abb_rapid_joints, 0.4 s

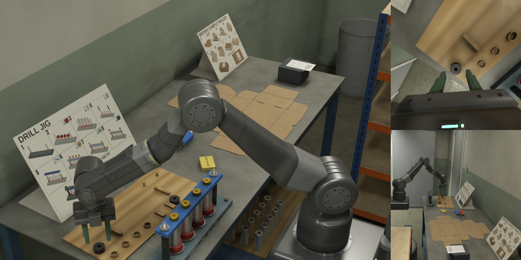R joints -34 60 61 0 59 -96, 622 297 60, 0 0 -100, -76 -64 0, 48. Torso joints 490. Base. Camera -183 1198 1147, 41 -75 -53, -88 -48 0
MoveAbsJ [-33.7,59.7,60.8,0.1,59.5,-96.5], vmax, fine, tool0;
g_MoveTo 47.9;
Set_torso [490.5];
Set_base [0.0,0.0,0.0];

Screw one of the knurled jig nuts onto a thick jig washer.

MoveAbsJ [-33.7,60.3,60.9,0.0,58.7,-96.3], vmax, fine, tool0;
Set_base [0.1,-0.2,0.0];
